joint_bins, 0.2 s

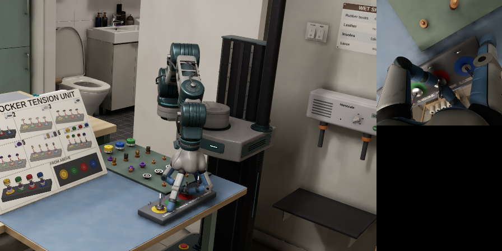R joints 40 -84 50 71 0 59 -60, 538 234 22, 1 0 -100, -24 97 0, 16, tips 0 -17 128, 117 0 145, 0 18 128, -118 0 144. Torso joints 586. Base. Camera 1753 1059 722, -78 -54 -31, -59 80 9

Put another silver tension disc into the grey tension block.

133 122 132 122 128 131 128 20 128 128 128 130 128 126 128 128 128 127 128 127 129 128 128 128
